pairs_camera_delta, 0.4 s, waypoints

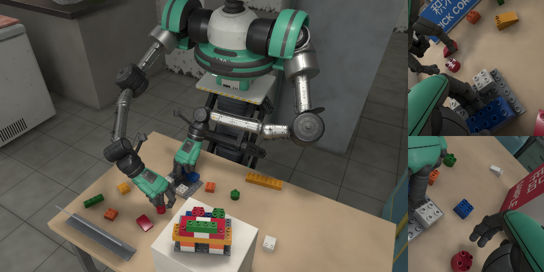R -140 205 958, 1 78 63, 93 22 -29, 45, tips 15 17 125, 24 77 125, 6 76 125, -10 41 66, -22 39 60. L -65 123 1076, 6 72 69, 59 -59 55, 27, tips 16 -26 124, 24 -68 125, 6 -67 125, -10 -42 56, -22 -41 51. Base. Camera 812, 0 -78 -63

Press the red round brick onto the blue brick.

R: position x=+0 y=+21 z=+17 rotation rx=+0.0 ry=-3.3 rz=-2.8 grip=-8 thumb thumb_x=+0 thumb_y=+7 thumb_z=+0 index index_x=+0 index_y=-6 index_z=+0 middle middle_x=+0 middle_y=-6 middle_z=+0 ring ring_x=+0 ring_y=+0 ring_z=+0 little little_x=+0 little_y=+0 little_z=-1 | L: position x=-1 y=+4 z=+0 rotation rx=+1.1 ry=+0.7 rz=+0.6 grip=-15 thumb thumb_x=+0 thumb_y=-8 thumb_z=-2 index index_x=-1 index_y=+3 index_z=-1 middle middle_x=+1 middle_y=+4 middle_z=-2 ring ring_x=+0 ring_y=+0 ring_z=+0 little little_x=+0 little_y=+0 little_z=+0 | base forward=+0 left=+0 turn_left=+0.0
